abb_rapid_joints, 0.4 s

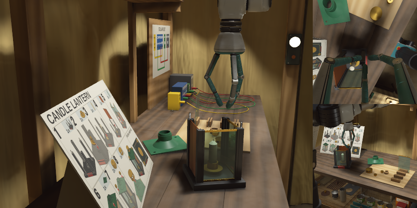R joints 98 24 -113 112 89 -70 -82, 508 -10 199, 1 -1 -100, -98 20 -1, 20, tips 0 -16 199, 14 9 199, -14 8 199. Torso joints 491. Camera 513 933 402, 21 -95 -22, -98 -21 0
MoveAbsJ [97.7,24.1,-112.7,111.8,88.5,-69.7,-82.0], vmax, fine, tool0;
g_MoveTo 19.7;
Set_thumb [0.0,-16.2,199.1];
Set_index [14.0,8.5,199.5];
Set_middle [-13.9,8.2,198.9];
Set_torso [491.0];

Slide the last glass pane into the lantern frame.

MoveAbsJ [98.0,30.1,-113.7,112.9,87.4,-69.6,-66.5], vmax, fine, tool0;
Set_thumb [0.0,-15.5,199.1];
Set_index [13.9,8.6,199.5];
Set_middle [-13.9,8.1,199.0];
